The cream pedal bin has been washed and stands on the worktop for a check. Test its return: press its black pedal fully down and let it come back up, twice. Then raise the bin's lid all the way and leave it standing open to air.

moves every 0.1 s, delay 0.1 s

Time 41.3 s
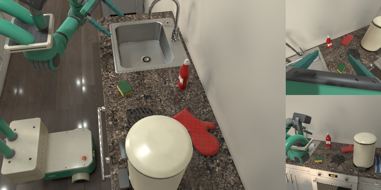C553 R469688502574564479461516410128e401722571

hold
R504498492e496490502
R510495479e489473504
R515493467499500500500e489459504
R518493458498500500487e506456500
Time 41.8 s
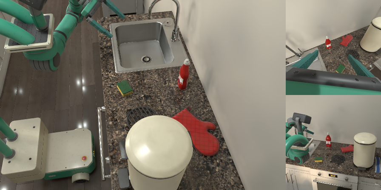C553 R472687494574564479461516409128e398712572

R519493452498501500500
R519494448498501500483
R517495446
R514497444499501499485
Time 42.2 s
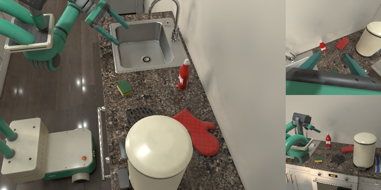C553 R480684472573564478460514409100e412692568

R511499445498501499500e541463477
R509501445498501500485
R507503444498501500500
R505505444498501500485
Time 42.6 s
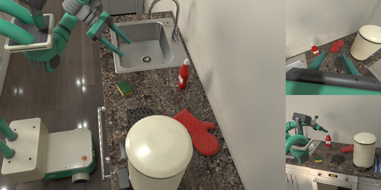C553 R484685448573563476460512409070e428674556

R503507445498501500500
R500509445498501500484e546477457
R498512445e556489449
R497515445498501500485e558497443
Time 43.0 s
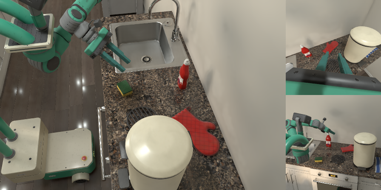C553 R484689424573563474459510409039e448663537

R494516447e545492444
R493518448499501500486e542495441
R491520449499501500500e539498438
R491523449498501500491e530496440
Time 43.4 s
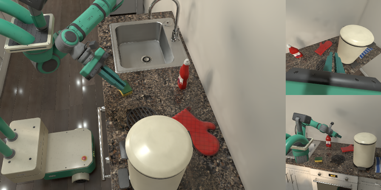C553 R481697401573563472458508409009e467661510

R489524451e521491442
R489526452498501500500e524505438
R489528454e526517437
R489531455498501501500e520515439
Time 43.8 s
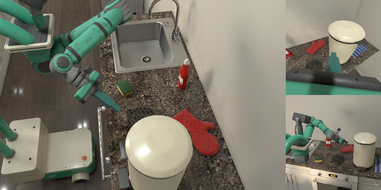C553 R477708381573562470458506410000e477662483

R487533457e512510443
R488535458
R490537460498501500500
R492539462
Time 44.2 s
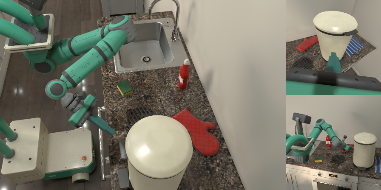C553 R472723362573561468457504410000e481667459

R494542466
R495545468498501501500e503523461
R499547471e501521468
R504548474498501500500e502525474
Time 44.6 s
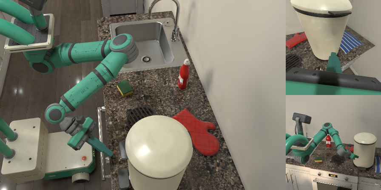C553 R470743348572561467457502410000e482677441

R509547480e504530482
R512544486499501501500e505530491
R514537490e505525497
R513530494e504520501
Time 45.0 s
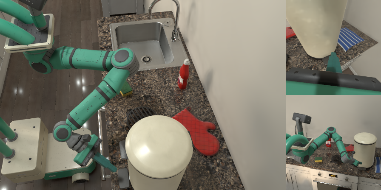C553 R475762341572560466456501410000e483689435

R509519498499500500500e503512502
R504508500
hold
hold
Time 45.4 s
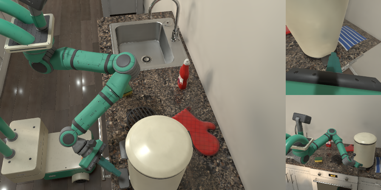C553 R477767340572560465456500410000e484692435

hold
hold
R507511501
R513522501
R513525502
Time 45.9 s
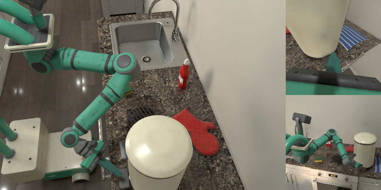C553 R480772340572560465456500410000e485695436

R508521501
R504518501
R501515500e500507498
R500515500
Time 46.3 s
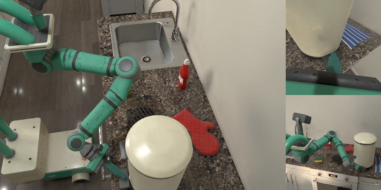C553 R482779340572560465456500410000e485700437

R499519501
R499523502
R500524502
R500523501
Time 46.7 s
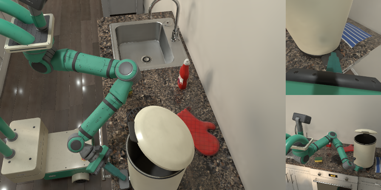C553 R482783340573558464456500410000e485704435

R501520501
R501515501
hold
hold
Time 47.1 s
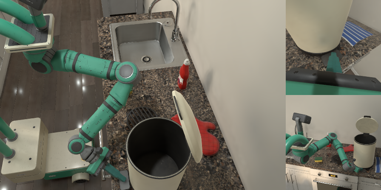C553 R481786340573558464456499410000e485706435

hold
R502511502
R502506502
R502501502
R501497501e500492502
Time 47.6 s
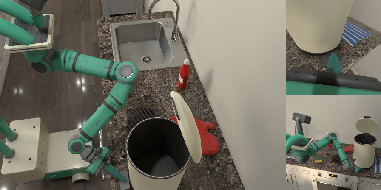C553 R482786340573559464456500410000e486706435

R501492501
R500490500
R500490500
R500491500
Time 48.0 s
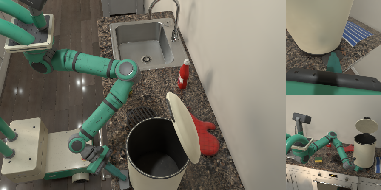C553 R482783341572560465456500410000e485702436

R501492501
R500492500
R500492500
R500493500
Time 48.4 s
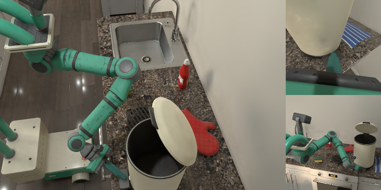C553 R482779341572560465456500410000e486700437

R500494500
R500495499
R500497500
R500500500
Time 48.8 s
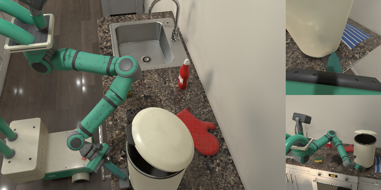C553 R482777341572560465456500410000e486699437

R500503500
R500508500
R500512500e500505497
R500514500
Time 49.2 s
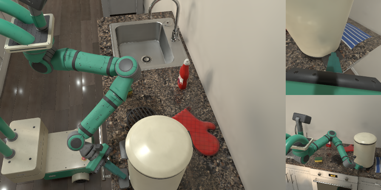C553 R482779341572560465456500410000e485700437

R500518501
R500523502
R500524502
R500523502
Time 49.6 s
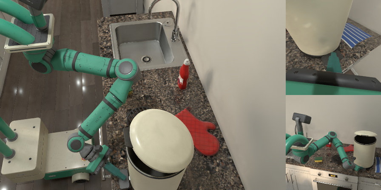C553 R482782340573558464456500410000e485704435

R501520501
R502515501
hold
R502506502
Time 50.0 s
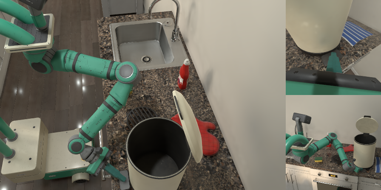C553 R481786340573558464456499410000e485706435

R501501502
R502497501e500492502
R502492500
R501490500
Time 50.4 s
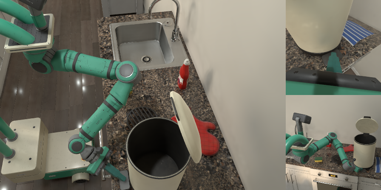C553 R482785341572560465456500410000e485703436

R500490500
R500491500
R500492501
R500492500
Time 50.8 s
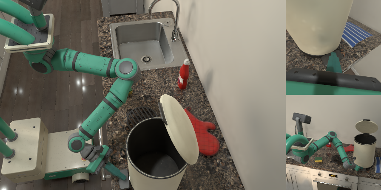C553 R482781341572560465456500410000e486701436

R500492500
R500493500
R500494500
R500495500
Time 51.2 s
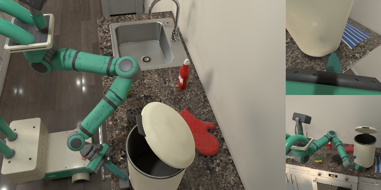C553 R482778341572560465456500410000e486699437

R500497500
R500498500
hold
hold
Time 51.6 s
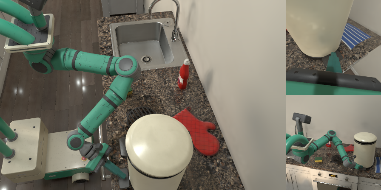C553 R482776341572560465456500410000e486699437

hold
R498485500e499488500
R497469499500499500500e497477501
R496456499500498499500e496472500
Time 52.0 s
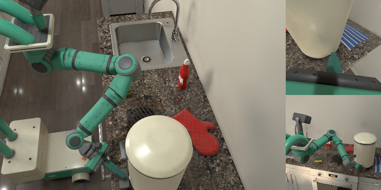C553 R481770341572560465457500410000e485694437

R496452499500498499500e495471500
R495449498500497499500e493470500
R496448498499497499500e492470499
R497448498499496499500e491470499
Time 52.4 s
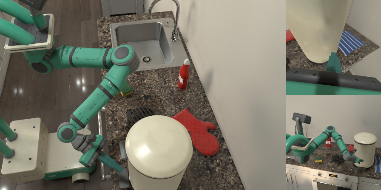C553 R479748340574559468460500408000e482681438

R499448499500496498500e490470499
R500449499500496498500e490472499
R502452500499495498500e490474500
R502459500499496498500
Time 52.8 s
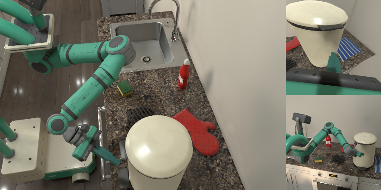C553 R479726340577557472466500406000e478669438

R502467500500497498500
R502481501500498499500
hold
hold
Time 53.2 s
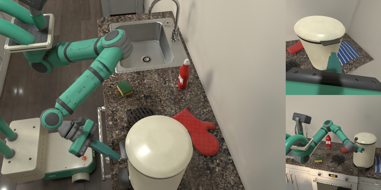C553 R480717340579556474469500405000e476664438

hold
R506494500500499500500
R512488500
R511483500500499500500
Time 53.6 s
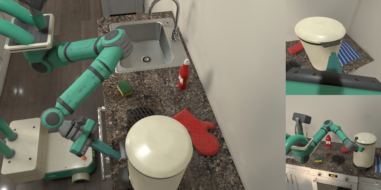C553 R482715340579556475470500405000e476663439

R507481500500498500500
R504478500
R502477500
R502473501499500499500
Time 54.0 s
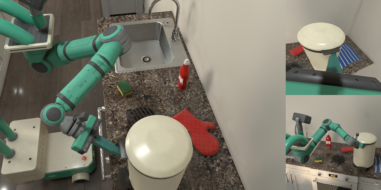C553 R484706340579556476471500404000e474659441

R504470501e499496506
R506465501500501499500e503503505
R509462502500502499500e501498508
R513457502500502499500e498492512
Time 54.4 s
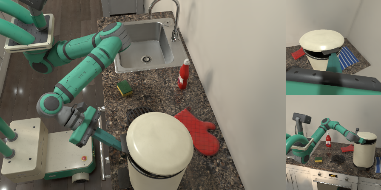C553 R486691340579555475470500405000e474658444

R518454503499502498500e502500510
R523454504499503498500e503502512
R527455505500504498500e500496516
R531457506500504498500
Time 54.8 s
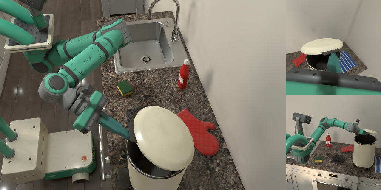C553 R495672342579554471466500406000e475657449

R534460507499504498500e500496517
R538463508499504498500e507510511
R541467508499503497500e508512509
R543472508499503497500e505507511
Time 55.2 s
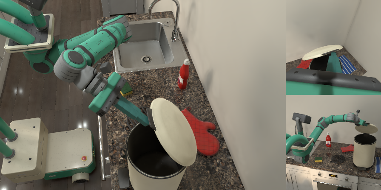C553 R511656345578552466460500408000e476658455

R544475508499503498500e506510507
R543481508499502498500e508516501
R540486507499502498500e507513501
R537490507
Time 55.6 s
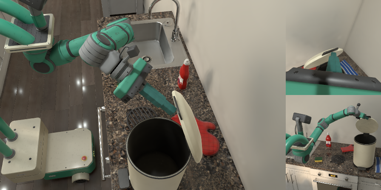C553 R529647348578550462456500410000e479663456

R533493506500501499500
R528496505
R525498505
R523499504
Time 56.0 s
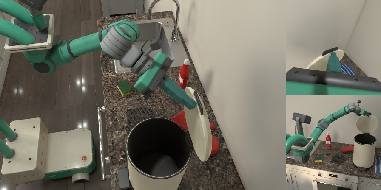C553 R542644350578549461455500411000e479664457

R520500504
R517500503
R514500503
R509500501
